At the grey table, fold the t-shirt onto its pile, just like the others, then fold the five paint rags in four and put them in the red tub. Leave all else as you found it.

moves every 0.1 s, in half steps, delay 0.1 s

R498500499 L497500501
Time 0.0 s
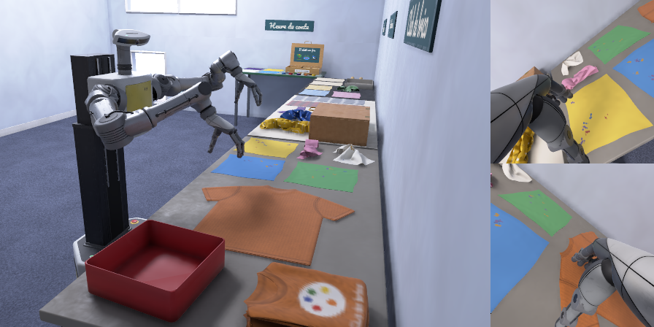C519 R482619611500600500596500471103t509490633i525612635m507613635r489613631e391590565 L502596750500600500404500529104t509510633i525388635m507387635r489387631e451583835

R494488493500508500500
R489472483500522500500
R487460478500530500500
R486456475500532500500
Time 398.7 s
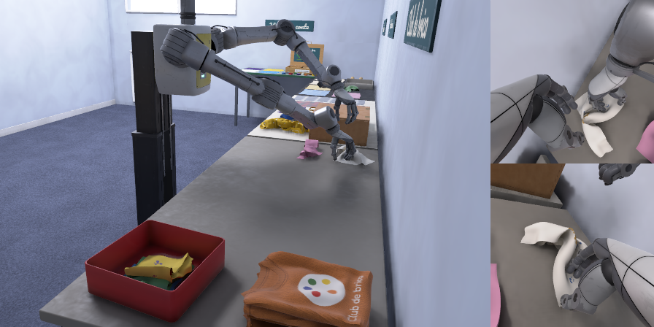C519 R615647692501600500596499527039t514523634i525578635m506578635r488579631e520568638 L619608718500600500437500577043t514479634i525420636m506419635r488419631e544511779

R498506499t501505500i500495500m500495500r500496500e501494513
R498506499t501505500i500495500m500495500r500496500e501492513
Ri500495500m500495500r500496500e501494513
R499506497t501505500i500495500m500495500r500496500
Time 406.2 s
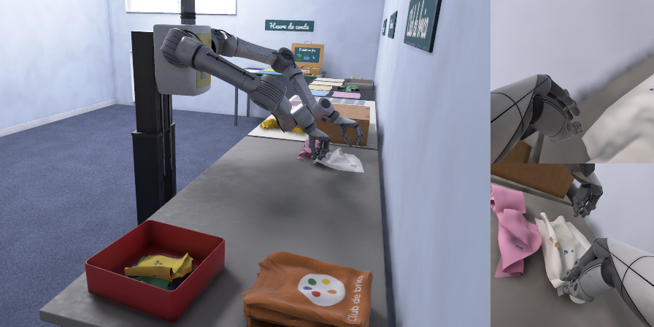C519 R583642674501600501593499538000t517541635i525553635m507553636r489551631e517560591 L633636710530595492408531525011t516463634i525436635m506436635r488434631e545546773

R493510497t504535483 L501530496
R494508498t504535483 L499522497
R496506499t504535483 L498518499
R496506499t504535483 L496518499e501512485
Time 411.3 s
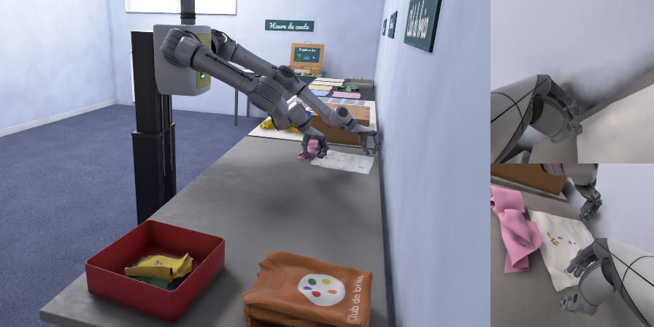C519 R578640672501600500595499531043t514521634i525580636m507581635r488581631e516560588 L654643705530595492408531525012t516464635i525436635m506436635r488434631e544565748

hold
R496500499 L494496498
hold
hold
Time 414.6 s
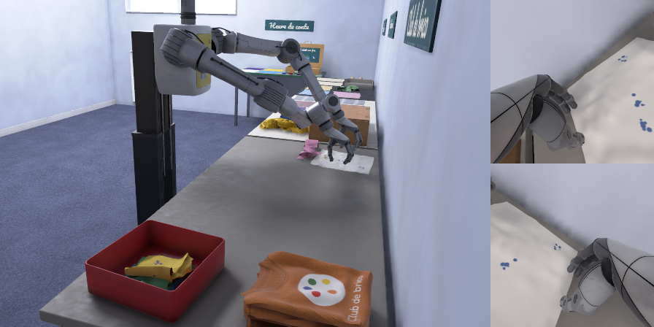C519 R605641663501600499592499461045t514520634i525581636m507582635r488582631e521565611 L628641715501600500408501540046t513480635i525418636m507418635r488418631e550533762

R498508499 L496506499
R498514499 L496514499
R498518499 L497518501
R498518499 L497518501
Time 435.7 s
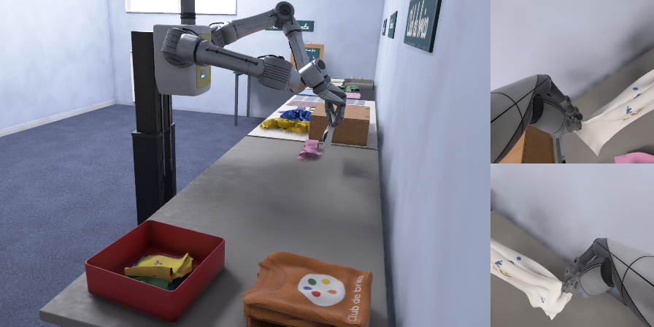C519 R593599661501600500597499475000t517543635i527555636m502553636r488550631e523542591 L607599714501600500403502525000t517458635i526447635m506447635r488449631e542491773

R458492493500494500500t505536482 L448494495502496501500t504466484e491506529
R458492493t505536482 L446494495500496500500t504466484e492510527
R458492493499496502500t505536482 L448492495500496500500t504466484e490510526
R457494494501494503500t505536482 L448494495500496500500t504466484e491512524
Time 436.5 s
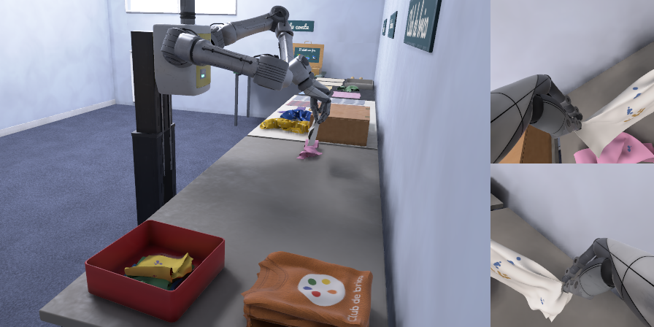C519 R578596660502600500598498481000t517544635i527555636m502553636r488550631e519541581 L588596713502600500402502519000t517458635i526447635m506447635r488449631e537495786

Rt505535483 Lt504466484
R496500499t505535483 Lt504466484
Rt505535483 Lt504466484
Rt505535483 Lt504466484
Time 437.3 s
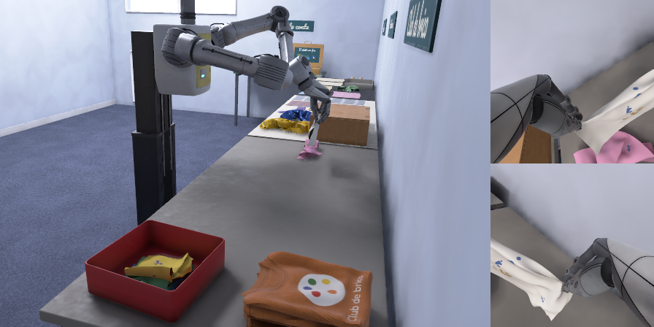C519 R578596659501600500598499481000t517544635i527555636m502553636r488551631e518541581 L589596713501600500402501519000t517458635i526447635m506447635r488449631e537495786

Rt505535483 Lt504466484
Rt505535483 Lt504466484
Rt505535483 Lt504466484
Rt505535483 Lt504466484
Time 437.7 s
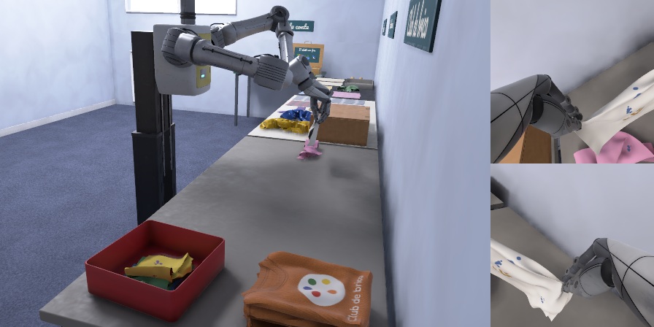C519 R578596659501600500598499481000t517544635i527555636m502553636r488551631e518541581 L589596713501600500402501519000t517458635i526447635m506447635r488449631e537495786

Rt505535483 Lt504466484
Rt505535483 Lt504466484
Rt505535483 Lt504466484
Rt505535483 Lt504466484
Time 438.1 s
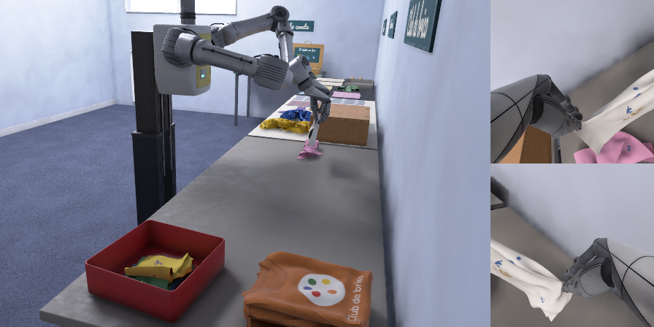C519 R578596659501600500598499481000t517544635i527555636m502553636r488551631e518541581 L589596713501600500402501519000t517458635i526447635m506447635r488449631e537495786

Rt505535483 Lt504466484
Rt505535483 Lt504466484
Rt505535483 Lt504466484
Rt505535483 Lt504466484
Rt504535483 Lt504466484
Rt504535483 Lt504466484
Rt504535483 Lt504466484
Rt504535483 Lt504466484
Rt504535483 Lt504466484
Rt504535483 Lt504466484
Rt504535483 Lt504466484
Rt504535483 Lt504466484
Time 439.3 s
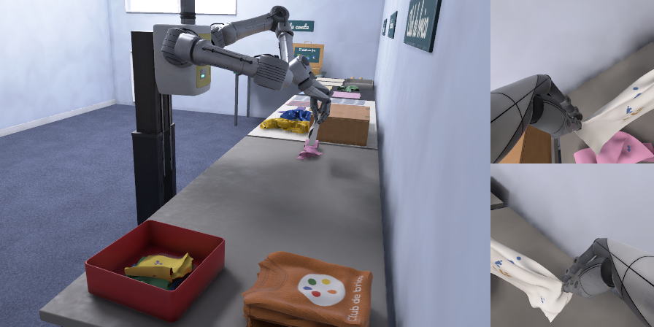C519 R578596659501600500598499481000t517544635i527555636m502553636r488551631e518541581 L589596713501600500402501519000t517458635i526447635m506447635r488449631e537495786

Rt504535483 Lt504466484
Rt504535483 Lt504466484
Rt504535483 Lt504466484
Rt504535483 Lt504466484
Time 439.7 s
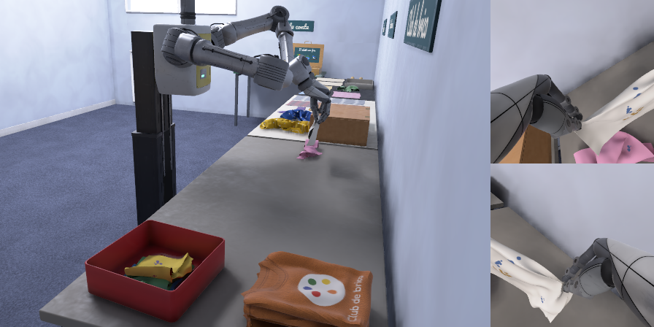C519 R578596659501600500598499481000t517544635i527555636m502553636r488551631e518541581 L589596713501600500402501519000t517458635i526447635m506447635r488449631e537495786

Rt504535483 Lt504466484
Rt504535483 Lt504466484
Rt504535483 Lt504466484
Rt504535483 Lt504466484
Rt504535483 Lt504466484
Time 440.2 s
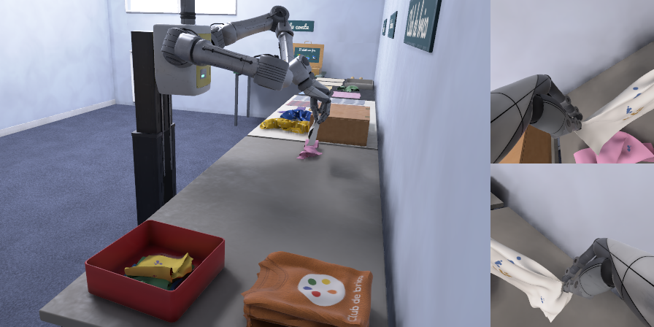C519 R578596659501600500598499481000t517544635i527555636m502553636r488551631e518541581 L589596713501600500402501519000t517458635i526447635m506447635r488449631e537495786

Rt504535483 Lt504466484
Rt504535483 Lt504466484
Rt504535483 Lt504466484
Rt504535483 Lt504466484
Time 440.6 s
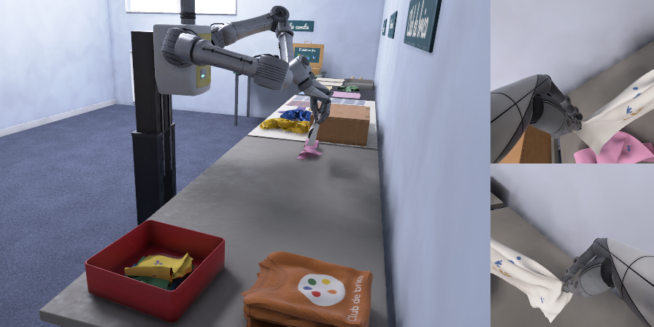C519 R578596659501600500598499481000t517544635i527555636m502553636r488551631e518541581 L589596713501600500402501519000t517458635i526447635m506447635r488449631e537495786

Rt504535483 Lt504466484
Rt504535483 Lt504466484
Rt504535483 Lt504466484
Rt504535483 Lt504466484 B499498500
Rt504535483 Lt504466484 B497494499
Rt504535483 Lt504466484 B494487498
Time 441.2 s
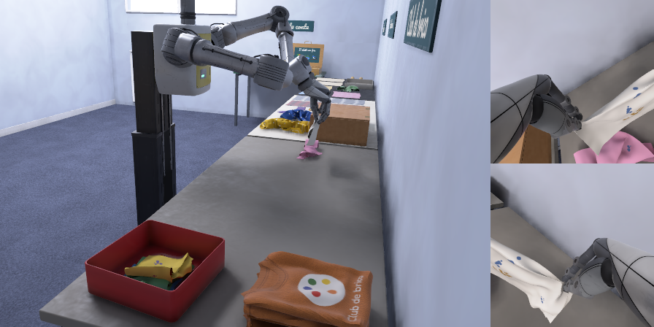C519 R578596659501600500598499481000t517544635i527555636m502553636r488551631e518541581 L588596713501600500402501519000t517458635i526447635m506447635r488449631e537495786

Rt504535483 Lt504466484 B490481498
Rt504535483 Lt504466484 B487475497
Rt504535483 Lt504466484 B485469496
Rt504535483 Lt504466484 B482464495
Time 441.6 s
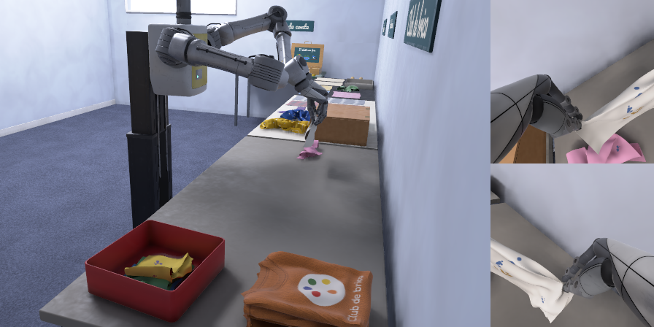C519 R571596650501600500598499480000t517544635i527555636m502553636r488551631e509541570 L582596703501600500402501520000t517458635i526447635m506447635r488449631e530495775

Rt504535483 Lt504466484 B479459495
Rt504535483 Lt504466484 B477455494
Rt504535483 Lt504466484 B475451494
Rt504535483 Lt504466484 B473447493
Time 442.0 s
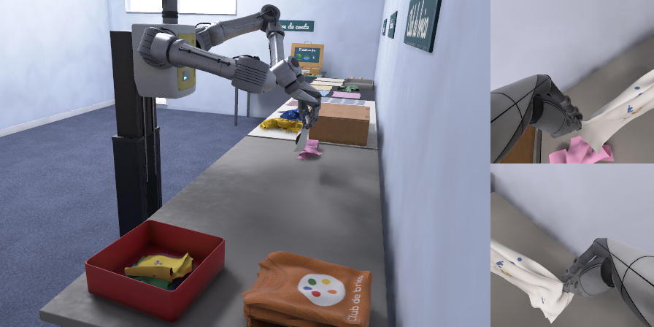C519 R558596631501600500598499478000t517544635i527555636m502553636r488551631e494541552 L570596684501600500402501522000t517458635i526447635m506447635r488449631e519495756

Rt504535483 Lt504466484 B472443493
Rt504535483 Lt504466484 B470440492
Rt504535483 Lt504466484 B468438492
Rt504535483 Lt504466484 B467436492
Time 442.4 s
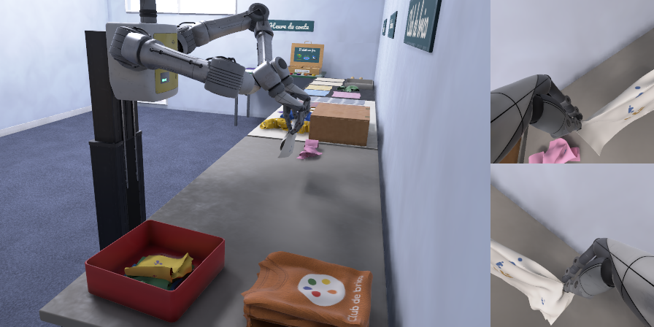C519 R540596606501600500597499476000t517544635i527556636m502553636r488551631e474541528 L553596659501600500403501524000t517458635i526447635m506447635r488449631e503495732

Rt504535483 Lt504466484 B467435492
Rt504535483 Lt504466484 B467435491
Rt504535483 Lt504466484 B467434491
Rt504535483 Lt504466484 B467434491
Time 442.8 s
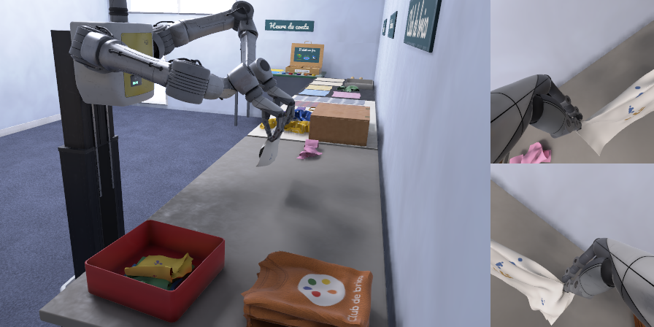C519 R519596579501600500596499474000t517544635i527556636m502554636r488551631e450541502 L533596631501600500404501527000t517458635i526447635m506447635r488449631e484495705

Rt504535483 Lt504466484 B467435492
Rt504535483 Lt504466484 B468437492
Rt504535483 Lt504466484 B469439492
Rt504535483 Lt504466484 B470442492
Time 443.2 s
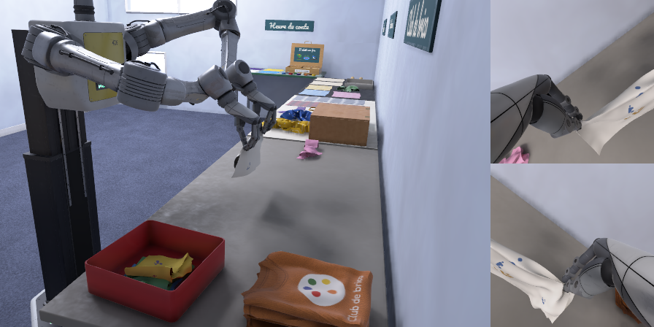C519 R497596552501600500596499471000t517544635i527556636m502554636r488551631e427541477 L512596604501600500404501529000t517458635i526447635m506447635r488449631e466495679

Rt504535483 Lt504466484 B472445493
Rt504535483 Lt504466484 B474448493
Rt504535483 Lt504466484 B476452494
Rt504535483 Lt504466484 B478457495
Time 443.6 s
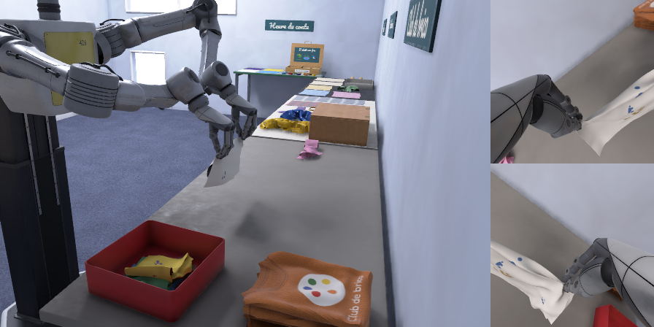C519 R480596532501600500595499469000t517544635i527556636m502554636r488551631e412541461 L496596584501600500405501531000t517458635i526447635m506447635r488449631e454495663

Rt504535483 Lt504466484 B481462495
Rt504535483 Lt504466484 B483466495
Rt504535483 Lt504466484 B486472496
Rt504535483 Lt504466484 B489478498
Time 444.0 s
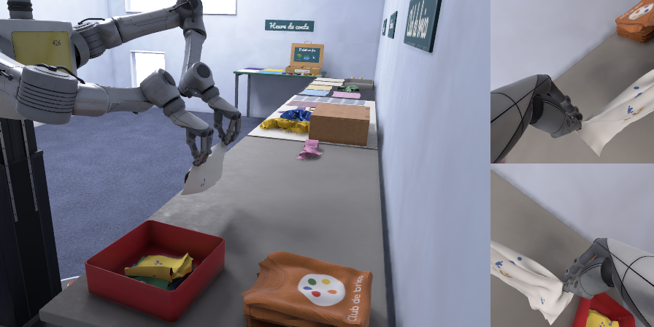C519 R465596514501600500595499468000t517544635i527556636m502554636r488551631e394541444 L482596566501600500405501532000t517458635i526447635m506447635r488449631e440495645

Rt504535483 Lt504466484 B492484498
Rt504535483 Lt504466484 B495489499
Rt504534483 Lt504466484
Rt504534483 Lt504466484
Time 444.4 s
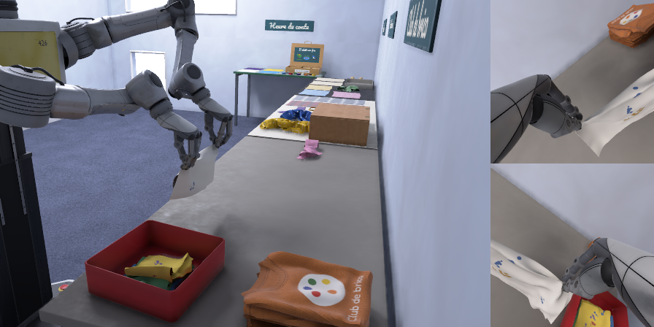C519 R460596509501600500595499467000t517544635i527556636m502554636r488551631e390541440 L477596560501600500406501533000t517458635i526447635m506447635r488449631e437495641

Rt504534483 Lt504466484
Rt504534483 Lt504466484
Rt504534483 Lt504466484
Rt504534483 Lt504466484
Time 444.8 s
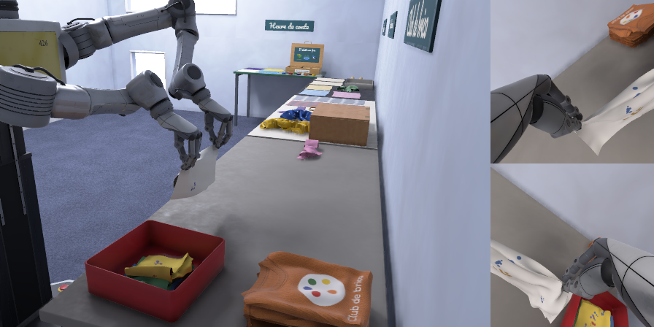C519 R460596509501600500595499467000t517544635i527556636m502554636r488551631e390541440 L478596561501600500405501533000t517458635i526447635m506447635r488449631e436495641

Rt504534483 Lt504466484
Rt504534483 Lt504466484
Rt504534483 Lt504466484
Rt504534483 Lt504466484
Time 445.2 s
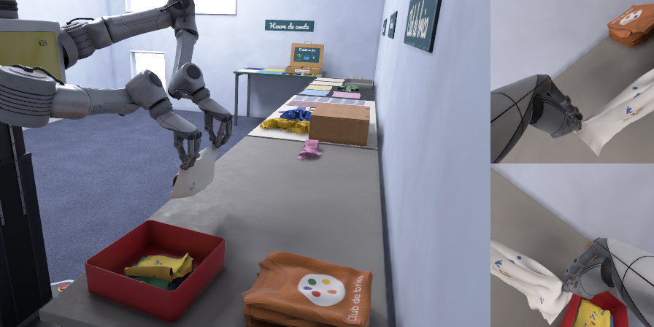C519 R460596509501600500595499467000t517544635i527556636m502554636r488551631e390541440 L477596561501600500405501533000t517458635i526447635m506447635r488449631e436495641

Rt504534483 Lt504466484
Rt504534483 Lt504466484
Rt504534483 Lt504466484
Rt504534483 Lt504466484
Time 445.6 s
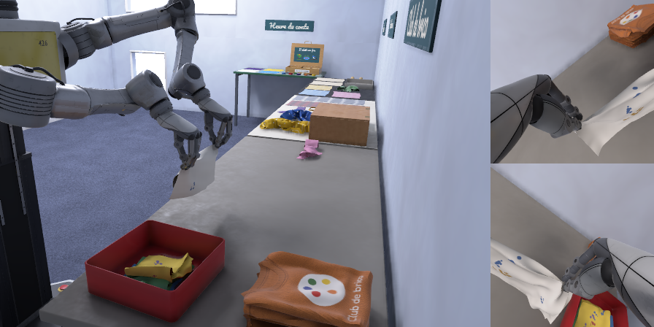C519 R460596509501600500595499467000t517544635i527556636m502554636r488551631e390541440 L477596561501600500405501533000t517458635i526447635m506447635r488449631e436495641

Rt504534483 Lt504466484
Rt504534483 Lt504466484
Rt504534483 Lt504466484
Rt504534483 Lt504466484
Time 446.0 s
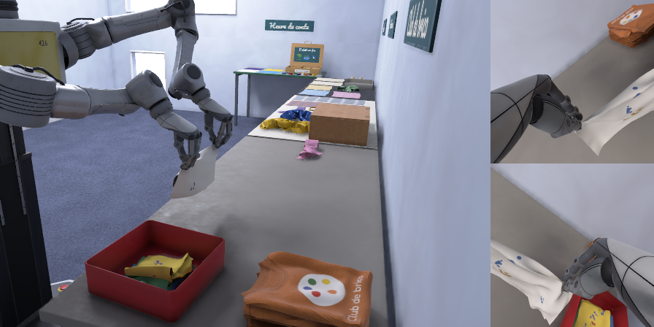C519 R460596509501600500595499467000t517545635i527556636m502554636r488551631e390541440 L477596561501600500405501533000t517458635i526447635m506447635r488449631e436495641

Rt504534483 Lt504466484
Rt504534483 Lt504466484
Rt504534483 Lt504466484
Rt504534483 Lt504466484
Rt504534483 Lt504466484
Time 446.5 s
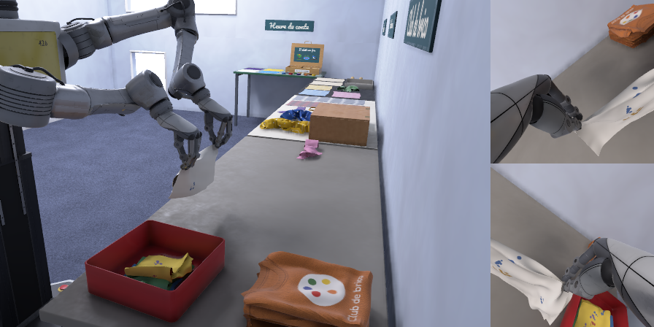C519 R460596509501600500595499467000t517545635i527556636m502554636r488551631e390541440 L477596561501600500405501533000t517458635i526447635m506447635r488449631e436495641

Rt504534483 Lt504466484
Rt504534483 Lt504466484
Rt504534483 Lt504466484
Rt504534483 Lt504466484
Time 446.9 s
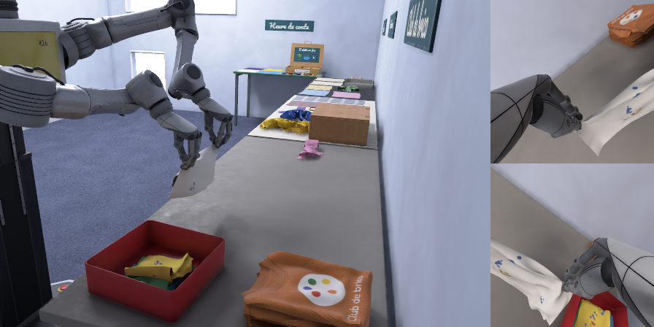C519 R460596509501600500595499467000t517545635i527556636m502554636r488551631e390541440 L477596561501600500405501533000t517458635i526447635m506447635r488449631e436495641

Rt504534483 Lt504466484
Rt504534483 Lt504466484
Rt504534483 Lt504466484
Rt504534483 Lt504466484
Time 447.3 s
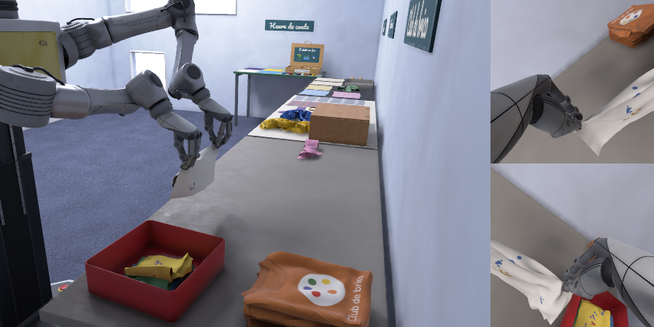C519 R460596509501600500595499467000t517545635i527556636m502554636r488551631e390541440 L477596561501600500405501533000t517458635i526447635m506447635r488449631e436495641

Rt504534483 Lt504466484
Rt504534483 Lt504466484
Rt504534483 Lt504466484
Rt504534483 Lt504466484
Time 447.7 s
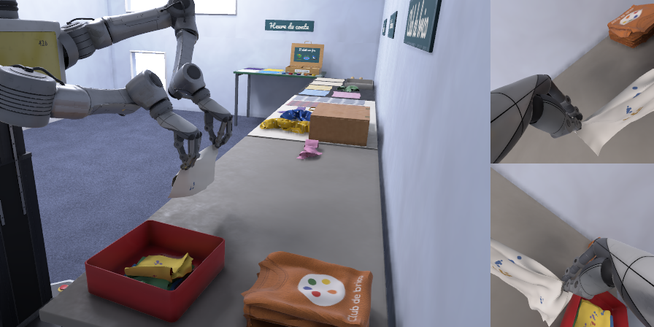C519 R460596509501600500595499467000t518545635i527556636m502554636r488551631e390541440 L477596561501600500405501533000t517458635i526447635m506447635r488449631e436495641

Rt504534483 Lt504466484
Rt504534483 Lt504466484
Rt504534483 Lt504466484
Rt504534483 Lt504466484
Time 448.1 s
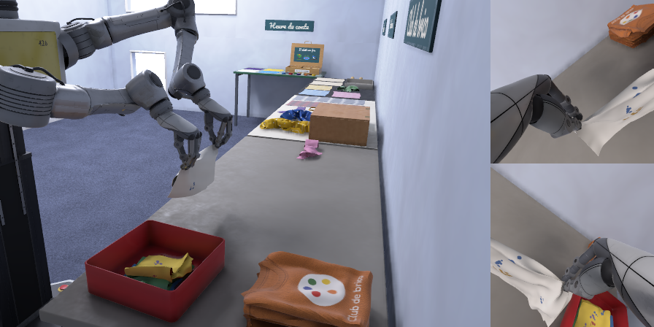C519 R460596509501600500595499467000t518545635i527556636m502554636r488551631e390541440 L477596561501600500405501533000t517458635i526447635m506447635r488449631e436495641

Rt504534483 Lt504466484
Rt504534483 Lt504466484
Rt504534483 Lt504466484
Rt504534483 Lt504466484
Rt504534483 Lt504466484
Rt504534483 Lt504466484
Rt504534483 Lt504466484
Rt504534483 Lt504466484
Rt504534483 Lt504466484
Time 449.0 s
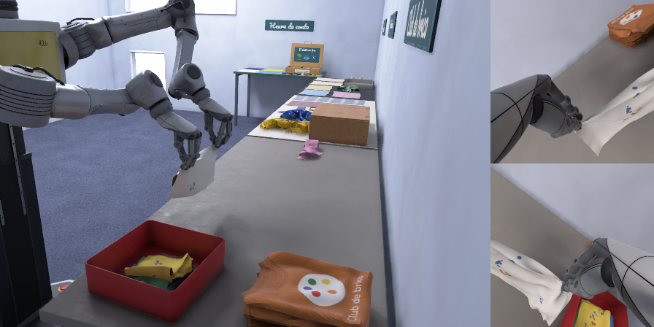C519 R460596509501600500595499467000t518545635i527556636m502554636r488551631e390541440 L477596561501600500405501533000t517458635i526447635m506447635r488449631e436495641

Rt504534483 Lt504466484
Rt504534483 Lt504466484
Rt504534483 Lt504466484
Rt504534483 Lt504466484
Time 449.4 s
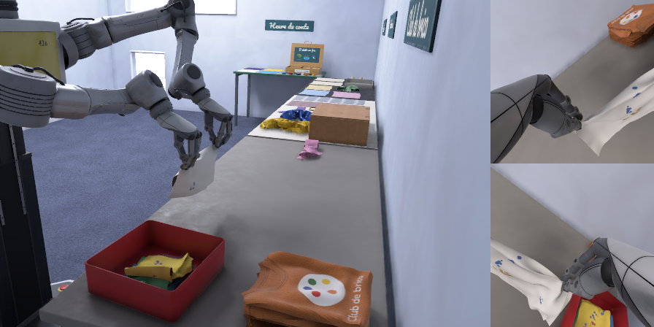C519 R460596509501600500595499467000t518545635i527556636m502554636r488551631e390541440 L477596561501600500405501533000t517458635i526447635m506447635r488449631e436495641

Rt504534483 Lt504466484
Rt504534483 Lt504466484
Rt504534483 Lt504466484
Rt504534483 Lt504466484
Rt504534483 Lt504466484
Rt504534483 Lt504466484
Rt504534483 Lt504466484
Rt504534483 Lt504466484
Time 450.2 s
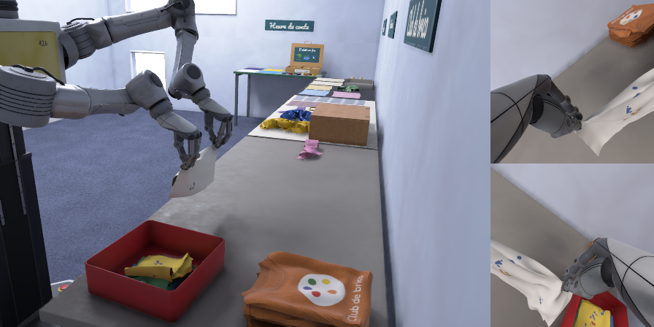C519 R460596509501600500595499467000t518545635i527556636m502554636r488551631e390541440 L477596561501600500405501533000t517458635i526447635m506447635r488449631e436495641

Rt504534483 Lt504466484
Rt504534483 Lt504466484
Rt504534483 Lt504466484
Rt504534483 Lt504466484
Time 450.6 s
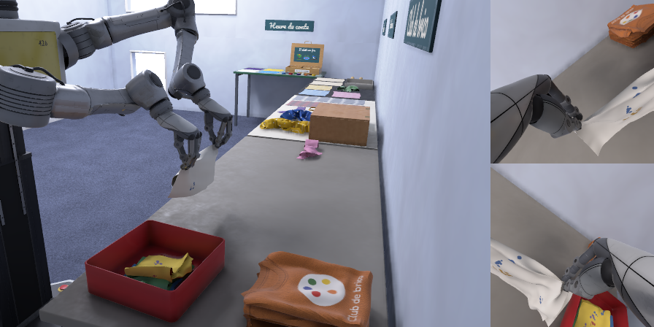C519 R460596509501600500595499467000t518545635i527556636m502554636r488551631e390541440 L477596561501600500405501533000t517458635i526447635m506447635r488449631e436495641

Rt504534483 Lt504466484
Rt504534483 Lt504466484
Rt504534483 Lt504466484
Rt504534483 Lt504466484
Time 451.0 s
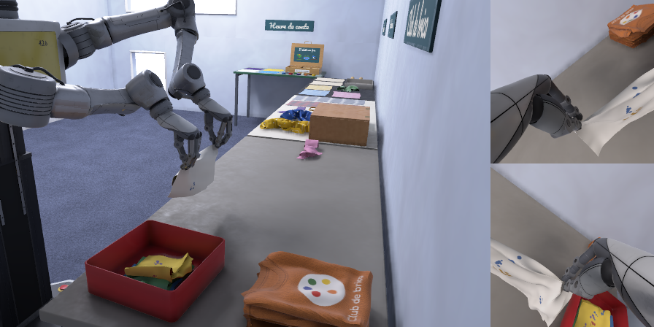C519 R460596509501600500595499467000t518545635i527556636m502554636r488551631e390541440 L477596561501600500405501533000t517458635i526447635m506447635r488449631e436495641

Rt504534483 Lt504466484
Rt504534483 Lt504466484
Rt504534483 Lt504466484
Rt504534483 Lt504466484
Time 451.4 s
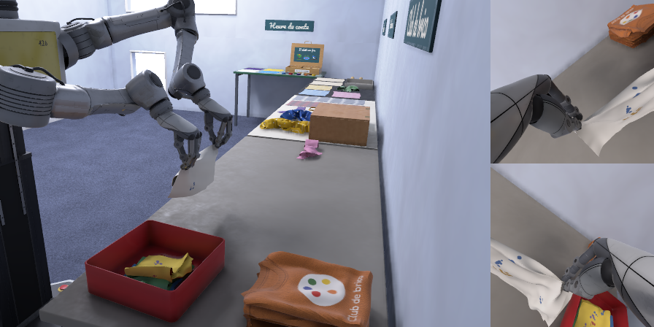C519 R460596509501600500595499467000t518545635i527556636m502554636r488551631e390541440 L477596561501600500405501533000t517458635i526447635m506447635r488449631e436495641

Rt504534483 Lt504466484
Rt504534483 Lt504466484
Rt504534483 Lt504466484
Rt504534483 Lt504466484
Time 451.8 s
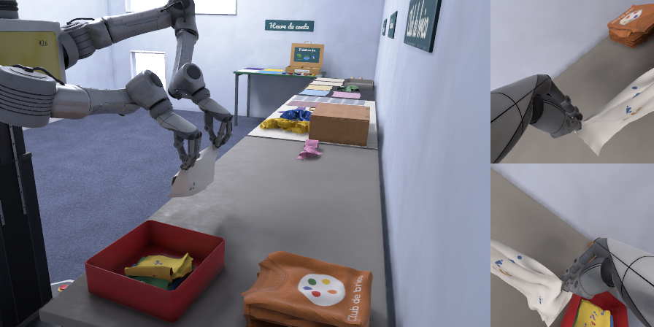C519 R460596509501600500595499467000t518545635i527556636m502554636r488551631e390541440 L477596561501600500405501533000t517458635i526447635m506447635r488449631e436495641

Rt504534483 Lt504466484
Rt504534483 Lt504466484
Rt504534483 Lt504466484
Rt504534483 Lt504466484
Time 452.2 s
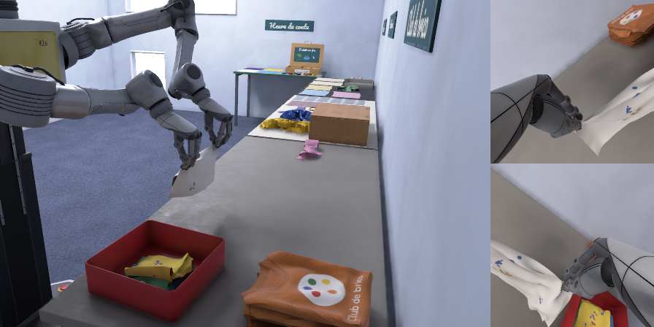C519 R460596509501600500595499467000t518545635i527556636m502554636r488551631e390541440 L477596561501600500405501533000t517458635i526447635m506447635r488449631e436495641

Rt504534483 Lt504466484
Rt504534483 Lt504466484
Rt504534483 Lt504466484
Rt504534483 Lt504466484
Rt504533483 Lt504466484
Rt504533483 Lt504466484
Rt504533483 Lt504466484
Rt504533483 Lt504466484
Rt504533483 Lt504466484
Rt504533483 Lt504466484
Rt504533483 Lt504466484
